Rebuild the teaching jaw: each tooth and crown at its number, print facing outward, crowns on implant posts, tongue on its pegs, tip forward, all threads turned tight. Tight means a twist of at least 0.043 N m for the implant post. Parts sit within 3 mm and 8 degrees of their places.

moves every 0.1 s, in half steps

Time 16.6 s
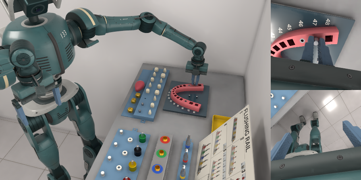C538 R422642399499600500434499425110e353599376 L575719539500600500591500459011e509637563

L498502501500610500500
L498502501502610499500
L498502501502610499500
L500502500501610502500
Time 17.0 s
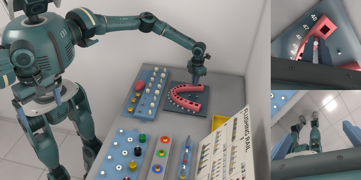C538 R422642399499600500434499425110e353599376 L575719539501600500533500406011e509637563

L500502500501602502510
L500502500500564500508
L500500500500524500500
hold
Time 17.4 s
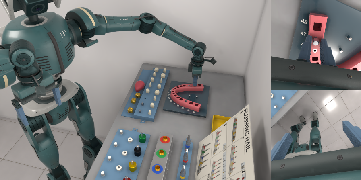C538 R422642399499600500434499425110e353599376 L575719539500600500485500401019e509638563

L500500500500492500500
L500500500500454500500
L500500500500412500500e500494500
L500500500500392500500
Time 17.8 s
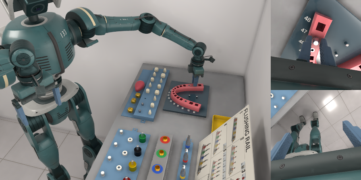C538 R422642399499600500434499425110e353599376 L575719539500600500517500402019e509638563

L500498500499388498500
L500500500500388500500e499492498
L500500500500388500500
L502500499500388500500
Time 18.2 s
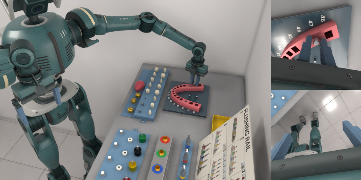C538 R422642399499600500434499425110e353599376 L575719539500600500584500446019e509636563

L500500500500388500500
L500500500500388500500
L500500500500388500500
L500500500500388500500e501492497
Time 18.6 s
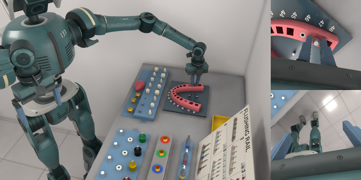C538 R422642399499600500434499425110e353599376 L575719539500600500597500525019e509637563

L500500500500388500500
L500500500499388498500
L500500500499388498500
L500500500500388500500
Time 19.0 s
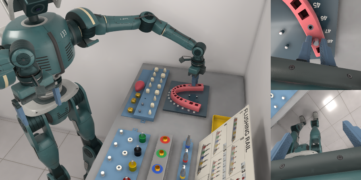C538 R422642399499600500434499425110e353599376 L575719539501600500547500588019e509636563

L500500500498388501500e504496495
L500500500498388501500
L500498500500388500500
L498500501500388500500
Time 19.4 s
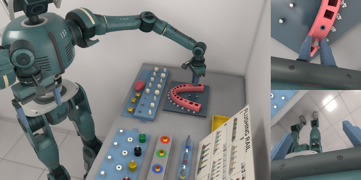C538 R422642399499600500434499425110e353599376 L575719539500600500466500594019e509636562

L500502500499388498500e502492499
L500500500499388498500
L500498500500388500500
L500500500500388500500
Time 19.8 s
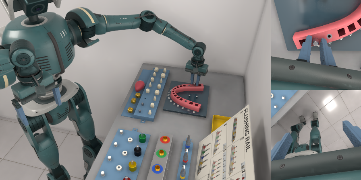C538 R422642399499600500434499425110e353599376 L575719539500600500408500539019e509635562

L500502500500388500500
L500500500500388500500
L500500500500388500500e501494497
L500500500499388498500
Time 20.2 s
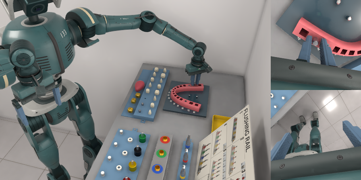C538 R422642399499600500434499425110e353599376 L575719539500600500405500468019e509635562

L500500500499396498481
L500500500500434500500
L500500500
L501500497500496500500
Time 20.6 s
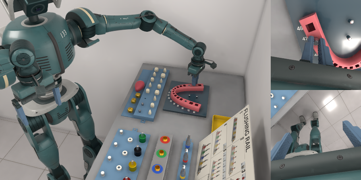C538 R422642399499600500434499425110e353599376 L575719540500600500440500420011e509634562

hold
hold
L499500498500548500500
L499500498500592500500e501500502
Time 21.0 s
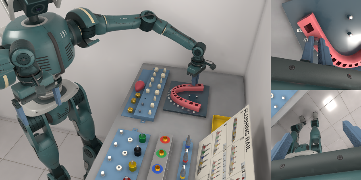C538 R422642399499600500434499425110e353599376 L575719540500600500424500435011e509635562

L499500498500610500500
L499500498500614500500
L499500498501614502500
L499500498501612502500e501502497
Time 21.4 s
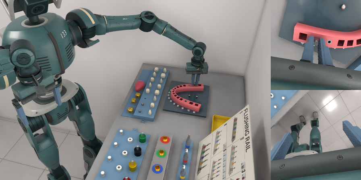C538 R422642399499600500434499425110e353599376 L575719540500600500401500512011e509635562

L499500498501612502500
L499500498500614500500
L499500498500614500500e500496500
L499500498501614502500
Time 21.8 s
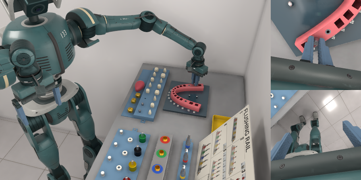C538 R422642399499600500434499425110e353599376 L575719540500600500442500581011e509635562

L497500499501612502500
L497500499500612500500
L497500499501612502500
L497500499501612502500
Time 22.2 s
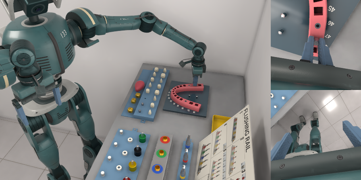C538 R422642399499600500434499425110e353599376 L575719539500600500520500598011e509636562

L497500499501614502500e501498497
L497500499500614500500
L497500499502612499500
L498500501503612501500
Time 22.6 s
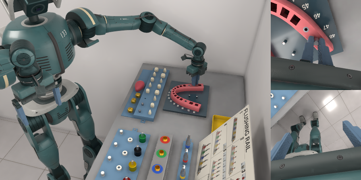C538 R422642399499600500434499425110e353599376 L575719539501600500586500551011e509636563

L498500501501612502500
L498500501500612500500e501500502
L498500501500612500500
L498500501503612501500
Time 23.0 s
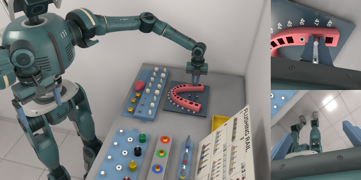C538 R422642399499600500434499425110e353599376 L575719539500600500596500471011e509637563

L498500501502612499500
L498500501500612500500e502496499
L500500500501612502500
L500500500502612499500
